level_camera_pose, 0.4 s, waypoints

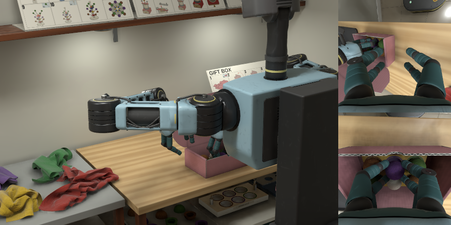R 179 778 1745, 1 100 0, -85 1 -53, 23, tips 19 -18 131, 19 20 131, -19 20 131, -19 -19 130. L 25 673 1621, 43 87 26, -75 50 -44, 46, tips 18 31 131, 19 -31 131, -19 -31 131, -19 30 131. Base. Camera 827, -1 32 95, 100 3 0
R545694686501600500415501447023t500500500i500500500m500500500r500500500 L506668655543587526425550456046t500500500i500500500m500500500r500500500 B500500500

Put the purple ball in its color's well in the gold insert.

R545697686500600501415501447033t500494500i500506500m500506500r500494500 Lm500499500
